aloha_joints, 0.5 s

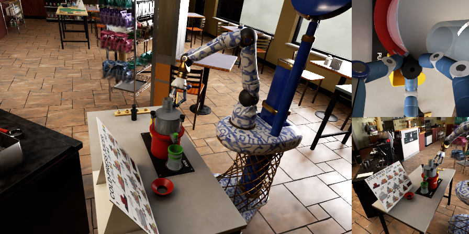R joints 2 10 -29 116 36 51 -31, 470 -110 271, 31 26 -91, 90 -38 20, 23, tips 0 -19 146, 18 10 146, -15 10 146. Torso joints 490. Base. Camera 924 1011 878, -34 -80 -50, -94 34 9
[0.030, 0.176, -0.501, 2.029, 0.621, 0.899, -0.538, 0.16, 0.000, -0.019, 0.146, 0.018, 0.010, 0.146, -0.015, 0.010, 0.146, 0.490, 0.000, 0.000, 0.000]

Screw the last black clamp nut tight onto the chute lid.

[-0.220, 0.014, -0.495, 2.203, 0.061, 0.511, 0.949, 0.05, 0.000, -0.007, 0.140, 0.002, 0.001, 0.138, -0.002, -0.002, 0.137, 0.490, 0.000, 0.000, 0.000]
